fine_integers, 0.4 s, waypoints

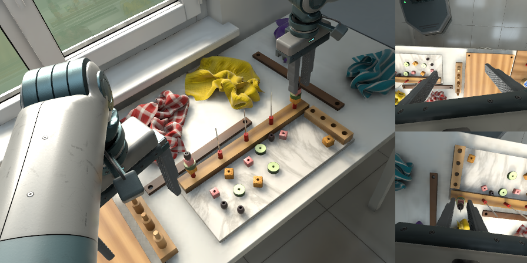R 578 -195 129, 0 0 -100, 18 98 0, 32. L 507 348 301, 0 0 -100, 0 100 0, 128. Camera 219 410 780, 54 -38 -76, -70 -69 -15
57820,-19480,12912,-2805,-31283,-8,3190,50734,34822,30131,30,-31405,13,12800

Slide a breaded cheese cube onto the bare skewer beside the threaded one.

52565,-18045,11326,4580,-31108,-7,3190,50708,34807,30153,39,-31411,26,12800
